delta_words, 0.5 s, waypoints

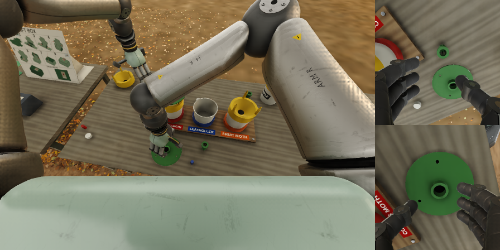R -97 536 205, 0 100 0, -51 0 -86, 57, tips 0 -38 145, 23 36 147, 0 36 147, -23 36 147. L -234 441 533, 2 100 -1, -67 2 74, 52, tips 0 35 145, 23 -34 146, 0 -34 147, -23 -34 147. Base. Head 0 60. Camera 627, 0 87 50, 100 0 0

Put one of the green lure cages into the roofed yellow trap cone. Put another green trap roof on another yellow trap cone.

R left 8 down 7 away 1 tipaway 0 open 1t500501500i500501500m500501500r500501500 L left 12 down 82 away 9 tipaway 1 tipleft 1 open 1t500500500i500500500m500500501r500500500 B500500500
